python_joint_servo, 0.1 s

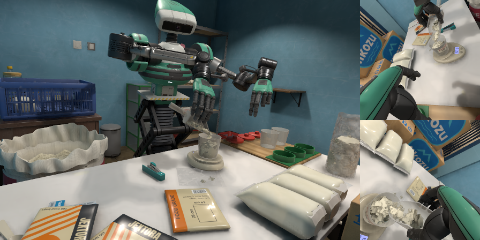R joints 97 32 -97 88 49 -83 69, 612 -153 931, -4 -26 -96, 98 -22 2, 51, tips 17 12 125, 21 79 125, 4 78 125, -12 77 121, -27 75 109. L joints 65 38 -47 85 75 -74 -19, 591 138 942, -1 0 -100, -60 80 1, 96, tips 15 12 123, 24 -105 124, 6 -106 125, -10 -41 66, -22 -39 60. Torso joints 244. Base. Camera 1207 -571 1083, -85 48 -22, 48 87 7
right.servo_j([1.696, 0.557, -1.687, 1.543, 0.863, -1.456, 1.202])
right.gripper.move(0.051)
right.move_thumb(0.017, 0.012, 0.125)
right.move_index(0.021, 0.079, 0.125)
right.move_middle(0.004, 0.078, 0.125)
right.move_ring(-0.012, 0.077, 0.121)
right.move_little(-0.027, 0.075, 0.109)
left.servo_j([1.141, 0.658, -0.822, 1.487, 1.303, -1.283, -0.340])
left.gripper.move(0.096)
left.move_thumb(0.015, 0.012, 0.123)
left.move_index(0.024, -0.105, 0.124)
left.move_middle(0.006, -0.106, 0.125)
left.move_ring(-0.010, -0.041, 0.066)
left.move_little(-0.022, -0.039, 0.060)
torso.move(0.244)
base.move(0.000, 0.000, 0.000)

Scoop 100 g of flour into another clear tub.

right.servo_j([1.688, 0.534, -1.683, 1.522, 0.858, -1.457, 1.205])
right.gripper.move(0.036)
right.move_thumb(0.020, 0.068, 0.102)
right.move_index(0.020, 0.047, 0.116)
right.move_middle(0.005, 0.060, 0.120)
right.move_ring(-0.012, 0.072, 0.120)
right.move_little(-0.027, 0.072, 0.109)
left.servo_j([1.139, 0.658, -0.821, 1.482, 1.306, -1.281, -0.345])
left.move_index(0.024, -0.105, 0.125)
left.move_ring(-0.010, -0.041, 0.065)
left.move_little(-0.021, -0.039, 0.059)
